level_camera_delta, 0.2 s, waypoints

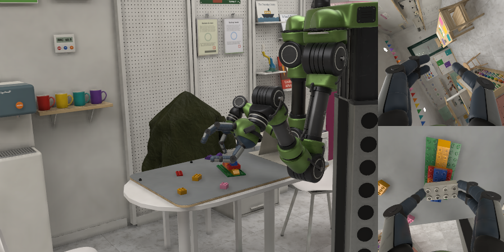R 191 568 2121, 2 100 0, 89 -2 46, 58, tips 0 -37 145, 12 38 147, -12 38 147. L 48 309 1179, -92 29 -26, 38 84 -39, 43, tips 0 30 145, 12 -29 146, -12 -29 146. Base. Camera 1422, -1 20 98, 100 4 0

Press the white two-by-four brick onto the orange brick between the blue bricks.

R499514483500528501485t500521495i500481497m500481497 L501500499500500500501t500500500i500500500m500500500
